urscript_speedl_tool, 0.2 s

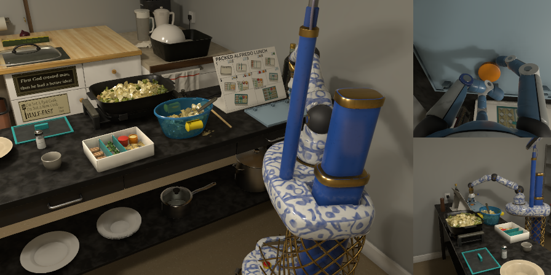R 515 833 1868, 16 99 -2, -99 16 6, 54, tips 0 29 102, 33 19 147, -34 19 147. Base. Camera 1690, 1 50 87, 100 -2 0

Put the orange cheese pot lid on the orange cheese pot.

speedl(in_tool([0.000, 0.000, 0.000, 0.00, 0.00, 0.00]), a=5)
rq_move(161)
set_thumb([0.000, 0.000, 0.000])
set_index([0.000, 0.000, 0.000])
set_middle([0.025, -0.005, 0.003])
set_base([0.000, 0.000, 0.00])
